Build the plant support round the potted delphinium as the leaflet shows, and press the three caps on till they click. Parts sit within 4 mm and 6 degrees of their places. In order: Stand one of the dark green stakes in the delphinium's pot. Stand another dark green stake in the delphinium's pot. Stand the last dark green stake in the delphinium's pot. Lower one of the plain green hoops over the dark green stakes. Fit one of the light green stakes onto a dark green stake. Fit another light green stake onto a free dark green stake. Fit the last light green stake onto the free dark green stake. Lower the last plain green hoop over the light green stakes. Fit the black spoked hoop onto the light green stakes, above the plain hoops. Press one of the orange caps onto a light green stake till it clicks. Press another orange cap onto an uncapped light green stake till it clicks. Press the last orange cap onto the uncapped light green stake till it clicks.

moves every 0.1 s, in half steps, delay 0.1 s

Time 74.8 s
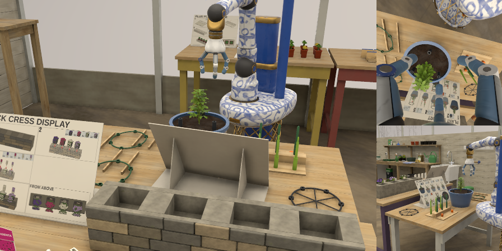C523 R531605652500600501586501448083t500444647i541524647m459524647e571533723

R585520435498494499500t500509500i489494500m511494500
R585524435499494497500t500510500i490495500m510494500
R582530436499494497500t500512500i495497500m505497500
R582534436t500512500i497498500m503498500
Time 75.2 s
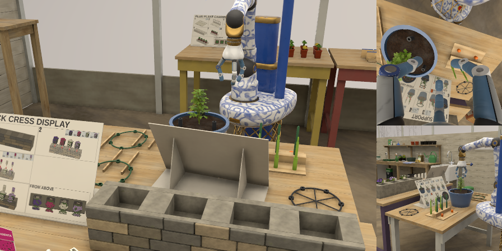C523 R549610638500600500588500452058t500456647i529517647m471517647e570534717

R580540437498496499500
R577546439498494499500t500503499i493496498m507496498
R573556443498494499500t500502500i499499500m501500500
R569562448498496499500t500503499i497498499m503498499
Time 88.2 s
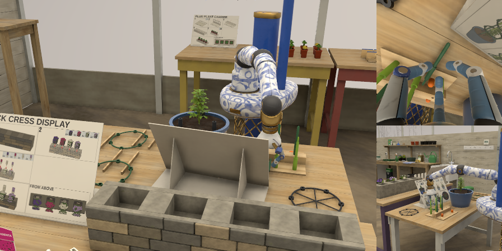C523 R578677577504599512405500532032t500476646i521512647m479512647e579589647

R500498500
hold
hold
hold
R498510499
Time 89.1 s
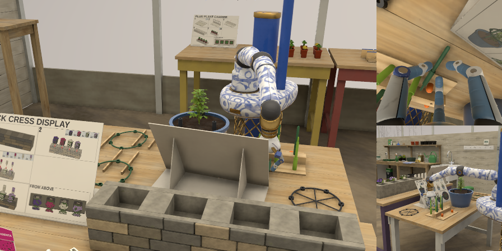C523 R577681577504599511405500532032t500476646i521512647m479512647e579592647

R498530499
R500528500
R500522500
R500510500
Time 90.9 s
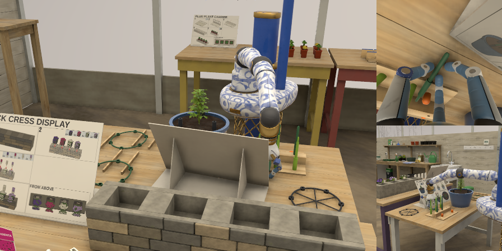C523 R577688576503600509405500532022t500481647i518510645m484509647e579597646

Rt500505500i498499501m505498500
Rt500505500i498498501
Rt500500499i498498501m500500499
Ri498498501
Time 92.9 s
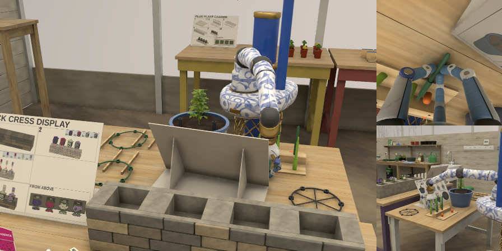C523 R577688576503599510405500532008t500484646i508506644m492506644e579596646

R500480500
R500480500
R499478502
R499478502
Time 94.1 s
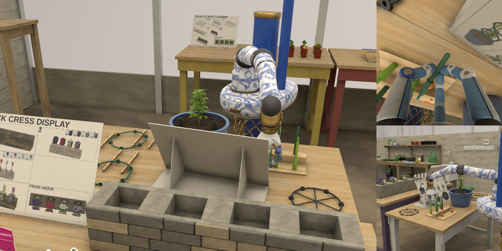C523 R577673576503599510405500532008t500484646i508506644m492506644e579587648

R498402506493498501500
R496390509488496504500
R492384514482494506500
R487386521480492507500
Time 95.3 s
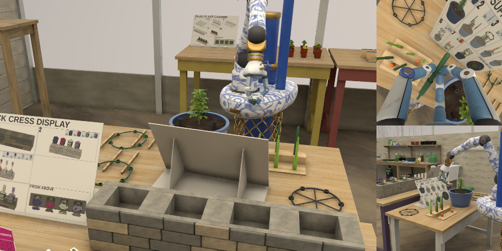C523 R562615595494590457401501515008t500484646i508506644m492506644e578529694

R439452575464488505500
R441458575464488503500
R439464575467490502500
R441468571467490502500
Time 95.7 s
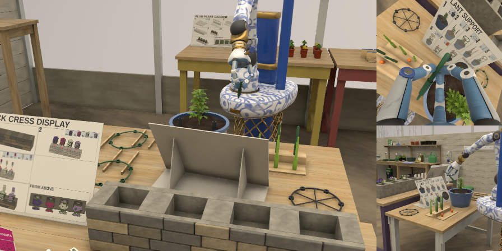C523 R548604613497573432400501506008t500484646i508506644m492506644e573521724

R439472570467488502500
R438476572465488501500
R436478571463488500500
R439480570461488499500
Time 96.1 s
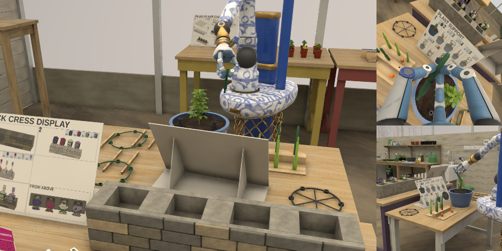C523 R535598628502554416400501498008t500484646i508506644m492506644e572521739

R440486566462488497500
R445492562462488497500
R449504557462488497500
R453512552463488496500
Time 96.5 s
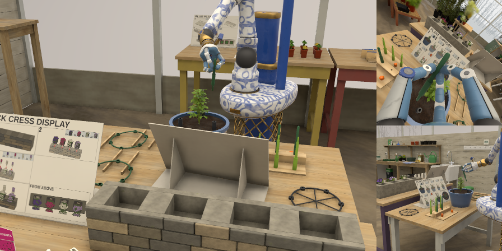C523 R525595640509532406400501491008t500484646i508506644m492506644e570521736

R459526542466488495500
R467538532467488495500
R478558523476490496500e391572371
R488572514484494496500e394568422
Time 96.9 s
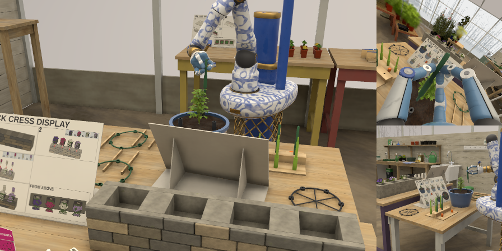C523 R517602649517507402401500483008t500484646i508506644m492506644e551530700

R495566507493496497500e416552463
R499550502e443534487
R502530501e470518499
hold
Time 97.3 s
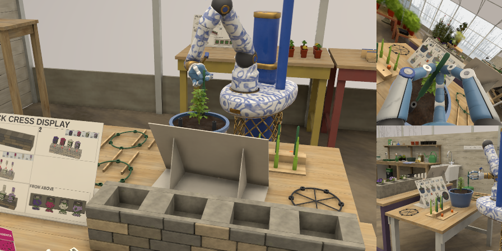C523 R516613650519503402402501481008t500484646i508506644m492506644e539537695

hold
hold
hold
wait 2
R499504502498500499500
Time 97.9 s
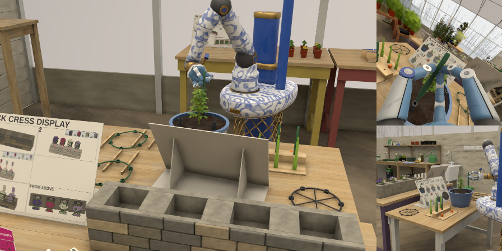C523 R516613650519504402402501481008t500484646i508506644m492506644e538538695

R500510506496500498500e478512502
R499516508496500498500e472514506
R496518509e472516506
R498516504e478512506
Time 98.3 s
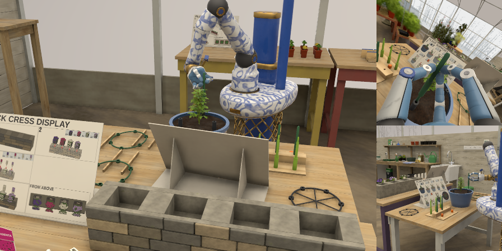C523 R516616652519501402402501481008t500484646i508506644m492506644e533541696

R500510500500500500500e485506509
R501506498e492504510
R499506497e492502510
R499508497e490504509
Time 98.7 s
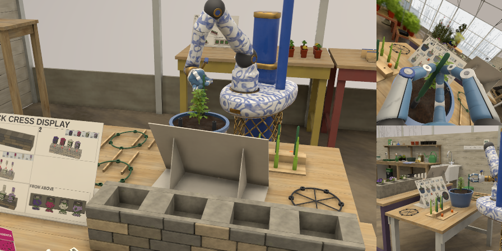C523 R516618651519501402402501481008t500484646i508506644m492506644e531541697

R500510500e488504508
R500508500e491504505
Re497502503
hold
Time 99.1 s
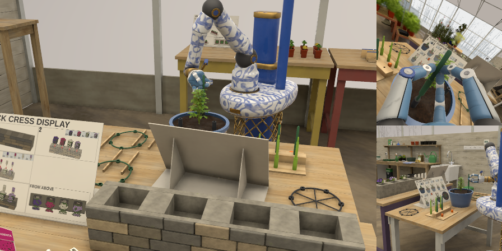C523 R516619651519501402402501481007t500484646i508506644m493506643e529542699

hold
R500510500
R500520500e480516502
R500528500e472520504
R499528502e474520505
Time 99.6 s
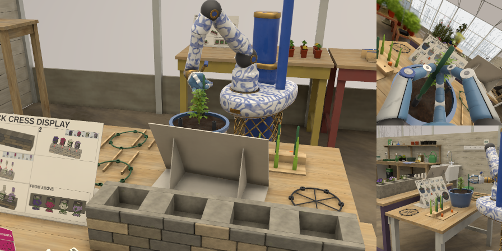C523 R516623651519501402402501481007t500484646i508506644m493506643e525544699

R500522500e480516507
R500516500e484510508
Re491506505
hold
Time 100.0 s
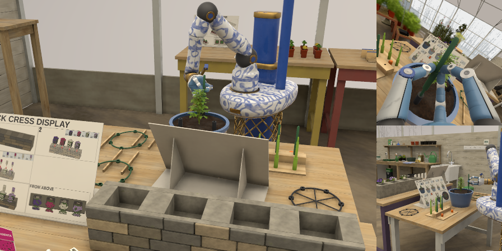C523 R516625652519500402402501481008t500483647i509505644m495507643e522546700

R498508499
hold
hold
R498500499498500499500
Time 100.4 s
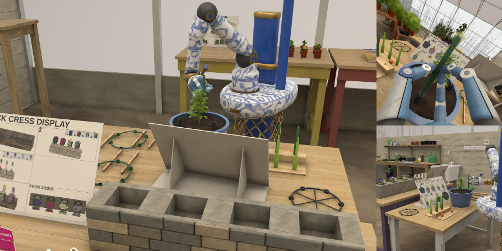C523 R516626651519501402402501481009t500482647i509506644m494508643e522547700

R500492500497500497500e494498515
R498490499e495494522
Re497494518
R500500500
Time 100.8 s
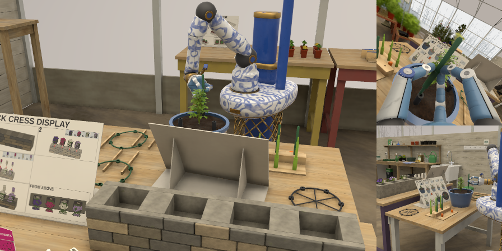C523 R516625651519499402402503481009t500482647i508506644m493508644e521546703

R501502498
R500506500
R500508500
R500510500
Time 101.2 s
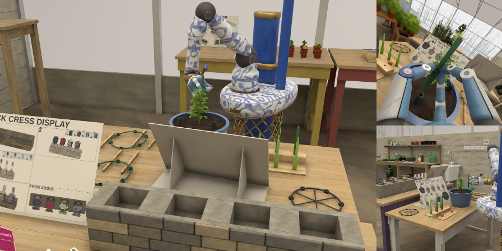C523 R516626651519499402402503481009t500482647i508506644m493508644e521546703

R500508500
R500508500500500500500
hold
hold
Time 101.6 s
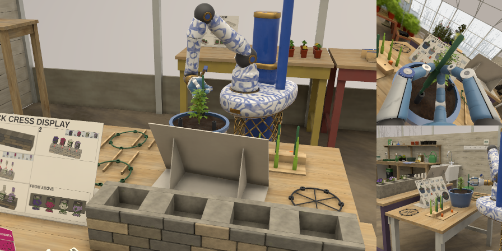C523 R516627651519499402402503481010t500482647i509506644m494508643e520548703

hold
R500498500
R500494500
R499494502500500504500
R499496502499500508500t500506498i501498500m499497500
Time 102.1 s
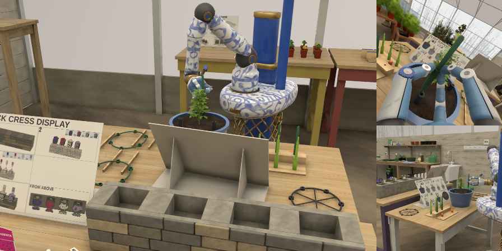C523 R516626651519499402402502481010t500482647i508506644m493508644e520547703

R499498502500500506500
hold
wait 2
R498500499
R496500498
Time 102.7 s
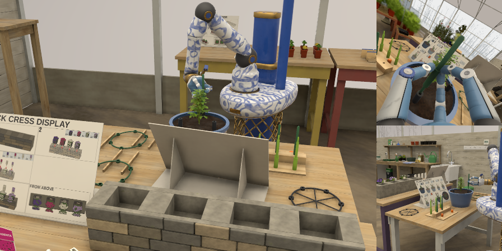C523 R516626651519500402402499481010t500482647i508507644m493508644e520547703

hold
hold
R500502500
R500506500
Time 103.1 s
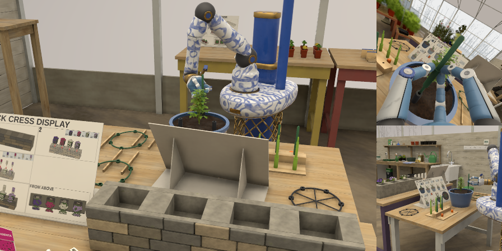C523 R515626651519500402402499481010t500482647i508507644m493508644e520547703

R500508500
R500506500
R500504500
hold
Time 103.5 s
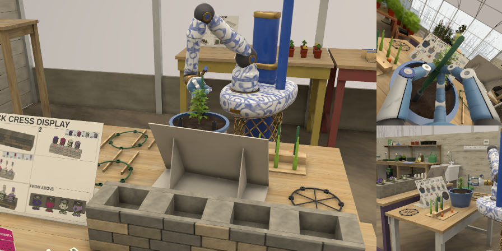C523 R515628651519500402402499481010t500482647i508507644m493508644e519548703

hold
hold
R502504501501500503500
R504510502500500504500
R504516502
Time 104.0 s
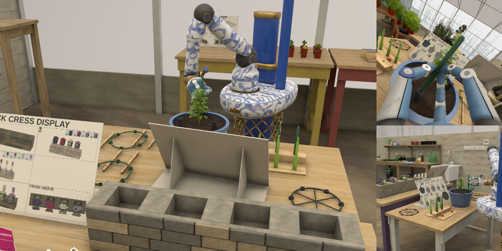C523 R516629651519500402402497481010t500482647i508507644m493508644e519549702

R502520501501500503500
R500522500i501497500m500498500
R500522500499500502500e481520505
R500518500e479516513
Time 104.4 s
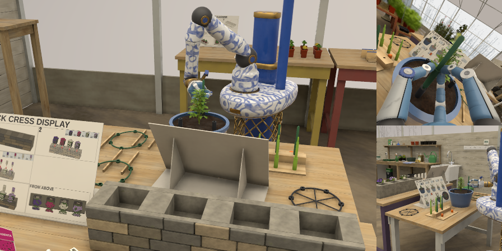C523 R516633651519500402402496481010t500482647i509507644m493508644e515553702

R500514500e486510514
R500508500e493504508
hold
Ri499496499m500497500
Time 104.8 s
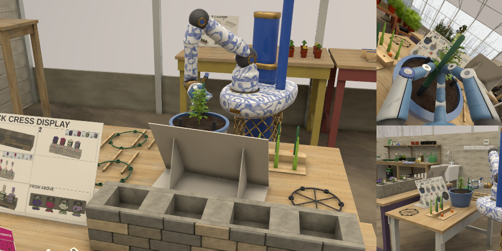C523 R516635651519500402402496481011t500482647i510507645m494509644e513554704

Ri498495498m501497499
Rt500505498i498496499
Rt500502500i499499500m500499500
Rt500499500i501501500m499501500
Rt500499500m498501500
Rt500498499i502501500m497501500
Rt500498499i503501500m497501500
Rt500495499i506503500m493503501
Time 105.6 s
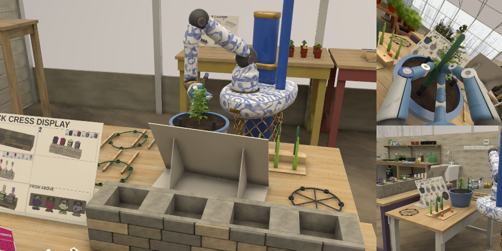C523 R516635651519500402402496481015t500479647i511508645m492510644e513554704

Rt500494500i510505501m488504502
Rm488503502
Rt500498500
Ri503501501m495501501
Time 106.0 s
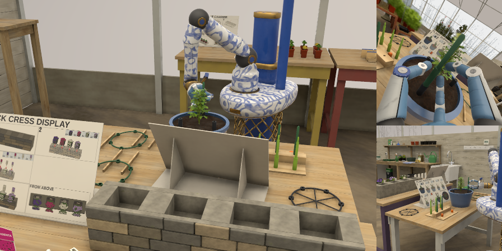C523 R516635651519500402402496481033t500474647i520513646m480513646e513554704

hold
Ri502500500
Ri501500500m499500500
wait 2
R498500516
R493498532
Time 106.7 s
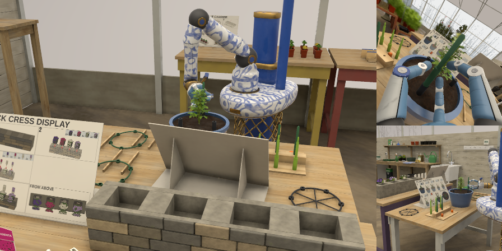C523 R516635651519500402402496481035t500474647i522513646m478513646e513554704

R492490536
R494478530
R500456522
R504436510502498501500
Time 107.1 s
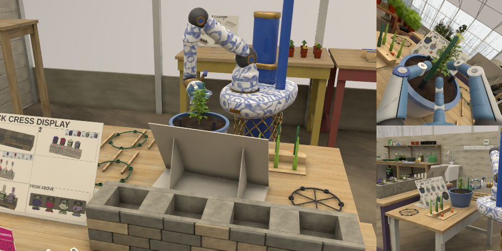C523 R515632659519500402402496481036t500474647i522513646m478513646e515550709

R512416507510492502500
R521404511517488505500
R537406515523482507500
R550416516527478507500
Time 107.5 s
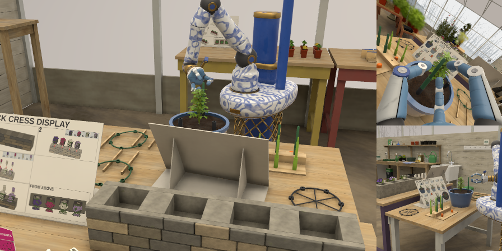C523 R518614661524510404403495475036t500474647i522513646m478513646e538530716

R557436513529478510500
R565456509530478512500
R571474501530476512500
R573488495529476514500
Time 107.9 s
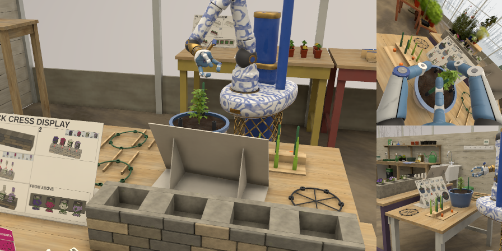C523 R531603663537532413409496459036t500474647i522513646m478513646e564521727

R575498490528478516500
R576506483528478516500
R578512478527478518500
R578520473527478518500
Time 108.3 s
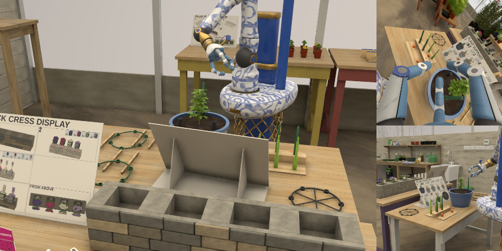C523 R547603661546553429417496444036t500474647i522513646m478513646e579521735

R578524467525478519500
R577526460524478521500
R576530456523478522500
R575532453523478522500
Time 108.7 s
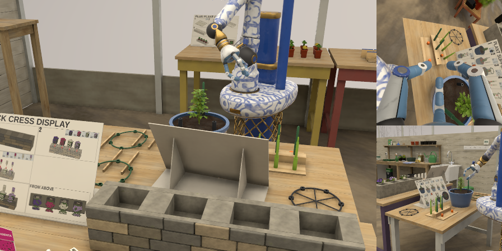C523 R562609655547569445426497433036t500474647i522513646m478513646e582521737

R572536450521478522500
R568538444521478524500
R565538440520478525500
R563538437518478525500
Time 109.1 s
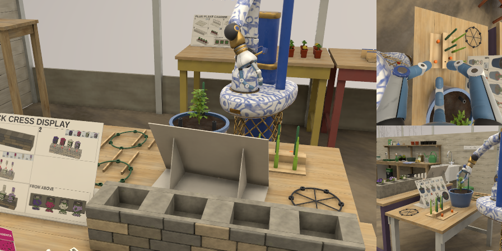C523 R577616644541585466439498421036t500474647i522513646m478513646e578520730

R558540433516478524500
R550540430515480526500
R545540428515480528500
R540540428514478529500
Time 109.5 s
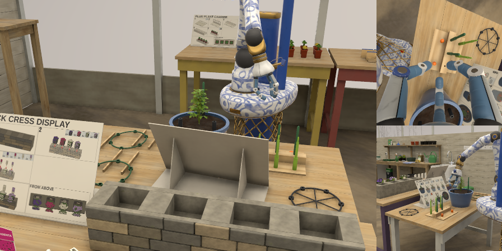C523 R590626629526595486454499411036t500474647i522513646m478513646e569524705

R531542430512478529500
R521542433510480528500
R512542440509482525500
R503540450506486522500
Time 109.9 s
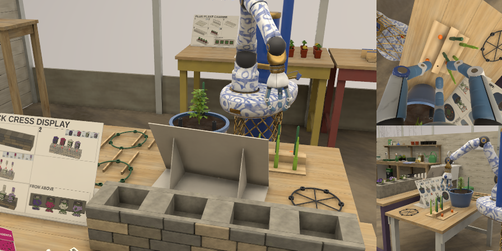C523 R596635615508600497469500405036t500474647i522513646m478513646e572534684

R496540468503492514500
R495536485
R496524494
hold
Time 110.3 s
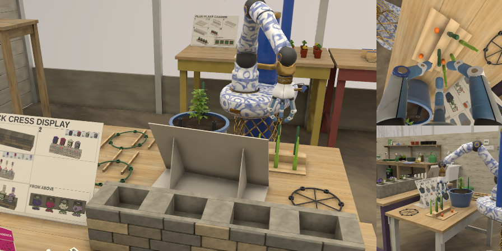C523 R595642609500600500474500403036t500474647i522513646m478513646e574539677

hold
hold
hold
R496512500t500504500i498499500m502498500
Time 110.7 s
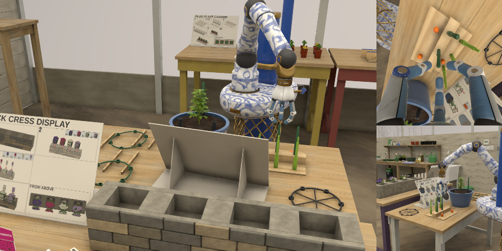C523 R595643609500600500474500403036t500474647i522513646m478513646e574539677

R493528501t500506500i496498500m504497500
R495542502
R499546502t500506500i496498500m504498500
R500544500t500506500i496498500m504498500
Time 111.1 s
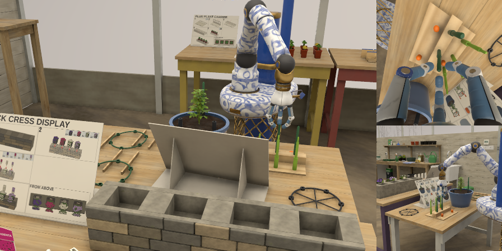C523 R594651609500600500474500403026t500480647i519511647m481511646e573542674

R500534500t500506500i496498500m504498500
R500518500500500500500t500506500i496497500m504498500
Rt500506500i496497500m504498500
Rt500506500i496497500m504498500
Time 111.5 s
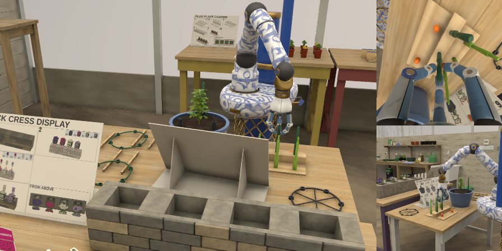C523 R594655609500600500474500403015t500487647i515509647m485509647e574544672

Rt500506500i495498500m504497500
R500500500t500506500i495498500m504497500
Rt500501499i500500499m504497500
R500498500m503499500
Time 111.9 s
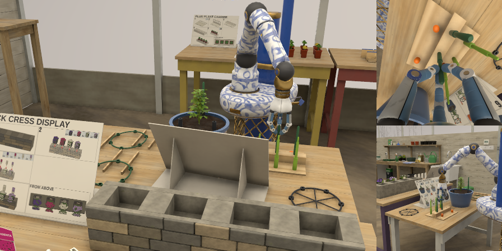C523 R594655609500600500474500403006t500492648i512508648m489506647e574544672

R500486500t500507496i492495495m506497496
R500472500t500512495i485491493m511494493
R499460502t500512495
R497454501t500510495
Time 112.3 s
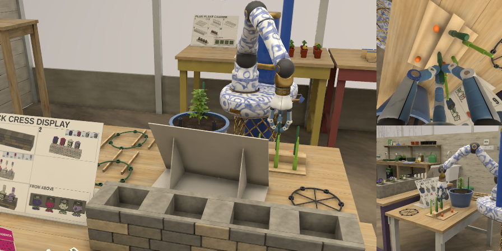C523 R594651609500600500474500403004t500494647i511507647m491505646e574543673

R492446503500494500500
R482440506502488501500i487491492
R463432511502482501500
R444428516500474500500t500510495i486491491m512494493
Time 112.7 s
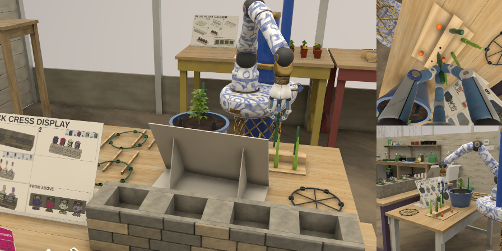C523 R592640610500600500480500402004t500494647i511507647m491505646e572538678

R429430521500470500500t500511494i484490490m513493492
R424434523502470501500t500512493i483489489m515492490
R420438521502470501500t500513493m516492490
R419440523502468501500i482489489
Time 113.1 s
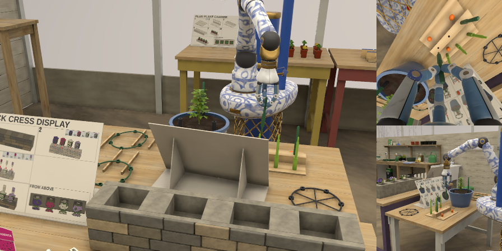C523 R575623615500600500503500400003t500494647i511507647m491505646e566531691

R418444525502468501500
R419448523502470501500
R430456519502474501500
R442468515500476500500
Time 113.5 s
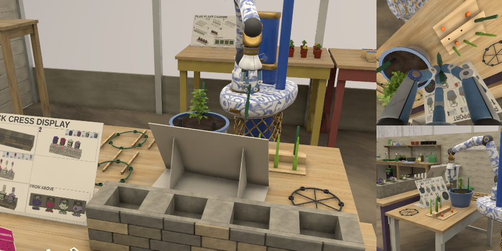C523 R559612620500600500525500403003t500494647i511507647m491505646e562528699

R459484511500482500500
R473494508502490501500
R488498504502496501500t500510494i485490490m513494492
R495500502t500508495i487491492m511496494
